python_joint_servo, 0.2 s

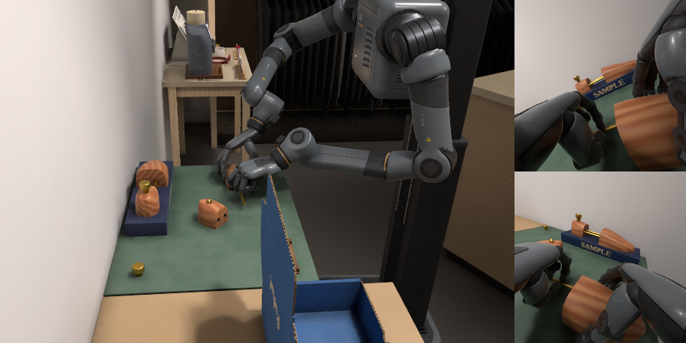R joints 49 45 -76 104 -155 42 -90, 464 43 28, -6 42 -91, 99 14 -1, 78, tips 16 0 123, 28 94 125, 6 94 125, -17 93 121. L joints -20 12 -35 107 -53 -50 79, 467 143 18, 37 -1 -93, -86 -37 -34, 0, tips 17 -35 107, 24 -53 109, 6 -44 65, -13 -42 58. Torso joints 713. Base. Camera 475 1337 703, -4 -89 -46, -100 4 2
right.servo_j([0.853, 0.783, -1.326, 1.816, -2.699, 0.740, -1.572])
right.gripper.move(0.078)
right.move_thumb(0.016, 0.000, 0.123)
right.move_index(0.028, 0.094, 0.125)
right.move_middle(0.006, 0.094, 0.125)
right.move_ring(-0.017, 0.093, 0.121)
left.servo_j([-0.351, 0.213, -0.609, 1.860, -0.927, -0.867, 1.373])
left.gripper.move(0.000)
left.move_thumb(0.017, -0.035, 0.107)
left.move_index(0.024, -0.053, 0.109)
left.move_middle(0.006, -0.044, 0.065)
left.move_ring(-0.013, -0.042, 0.058)
torso.move(0.713)
base.move(0.000, 0.000, 0.000)

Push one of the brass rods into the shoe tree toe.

right.servo_j([0.853, 0.784, -1.327, 1.815, -2.698, 0.738, -1.573])
right.gripper.move(0.063)
right.move_thumb(0.016, 0.013, 0.124)
right.move_index(0.028, 0.088, 0.125)
right.move_middle(0.006, 0.091, 0.125)
right.move_ring(-0.017, 0.091, 0.121)
left.servo_j([-0.348, 0.207, -0.613, 1.854, -0.932, -0.869, 1.374])
left.move_thumb(0.018, -0.038, 0.106)
left.move_index(0.024, -0.049, 0.107)
base.move(0.000, 0.000, -0.001)
